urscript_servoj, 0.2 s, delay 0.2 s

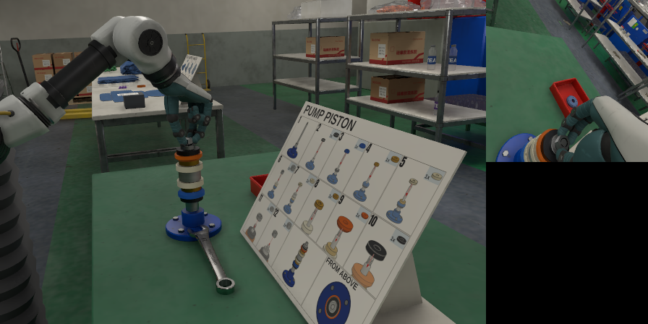R joints 16 26 111 39 -89 -13, 485 -293 1002, -1 0 -100, 90 45 -1, 11, tips 13 34 123, 24 62 125, 6 59 123, -10 40 60, -21 39 55. Torso joints 444. Base. Camera 241 -1144 1209, 38 88 -29, 91 -40 -4
servoj([0.2760, 0.4459, 1.9392, 0.6854, -1.5534, -0.2252])
rq_move(226)
set_thumb([0.013, 0.034, 0.123])
set_index([0.024, 0.062, 0.125])
set_middle([0.006, 0.059, 0.123])
set_ring([-0.010, 0.040, 0.060])
set_little([-0.021, 0.039, 0.055])
set_torso([0.444])
set_base([0.000, 0.000, 0.0000])

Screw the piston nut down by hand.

servoj([0.2856, 0.0791, 1.9347, -0.1643, -1.6157, 0.3356])
rq_move(255)
set_thumb([0.018, 0.047, 0.120])
set_index([0.023, 0.056, 0.124])
set_middle([0.006, 0.055, 0.122])
set_ring([-0.009, 0.041, 0.057])
set_little([-0.021, 0.041, 0.052])
set_base([0.000, 0.000, -0.0001])
